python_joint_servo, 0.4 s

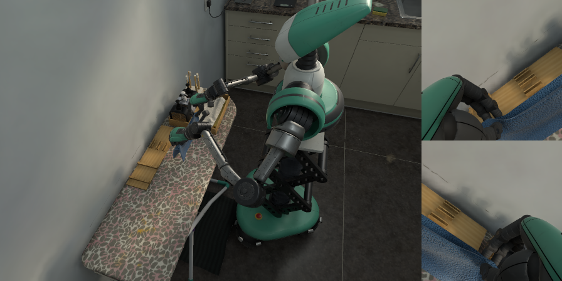R joints 40 20 -55 110 6 -86 57, 493 5 939, 15 5 -99, 99 3 15, 4, tips 18 41 123, 24 60 126, 6 58 125, -10 43 56, -22 42 51. L joints 29 57 -38 121 30 -63 48, 499 206 939, 15 -5 -99, -99 7 -15, 2, tips 17 -42 122, 23 -60 126, 6 -58 125, -10 -43 56, -22 -42 51. Torso joints 310. Base. Camera 77 917 1903, 23 -61 -76, -95 -30 -5
right.servo_j([0.701, 0.345, -0.962, 1.920, 0.099, -1.497, 1.002])
right.gripper.move(0.004)
right.move_thumb(0.018, 0.041, 0.123)
right.move_index(0.024, 0.060, 0.126)
right.move_middle(0.006, 0.058, 0.125)
right.move_ring(-0.010, 0.043, 0.056)
right.move_little(-0.022, 0.042, 0.051)
left.servo_j([0.499, 0.998, -0.655, 2.104, 0.525, -1.102, 0.832])
left.gripper.move(0.002)
left.move_thumb(0.017, -0.042, 0.122)
left.move_index(0.023, -0.060, 0.126)
left.move_middle(0.006, -0.058, 0.125)
left.move_ring(-0.010, -0.043, 0.056)
left.move_little(-0.022, -0.042, 0.051)
torso.move(0.310)
base.move(0.000, 0.000, 0.000)

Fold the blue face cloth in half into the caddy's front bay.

right.servo_j([0.702, 0.343, -0.964, 1.918, 0.098, -1.498, 1.002])
right.gripper.move(0.000)
right.move_thumb(0.018, 0.057, 0.116)
right.move_index(0.022, 0.048, 0.122)
right.move_middle(0.005, 0.049, 0.121)
right.move_ring(-0.010, 0.044, 0.055)
right.move_little(-0.021, 0.041, 0.051)
left.servo_j([0.497, 1.002, -0.653, 2.103, 0.528, -1.097, 0.831])
left.gripper.move(0.000)
left.move_thumb(0.017, -0.058, 0.115)
left.move_index(0.021, -0.048, 0.121)
left.move_middle(0.006, -0.049, 0.120)
left.move_ring(-0.011, -0.044, 0.055)
left.move_little(-0.021, -0.041, 0.052)
base.move(0.000, -0.015, 0.000)
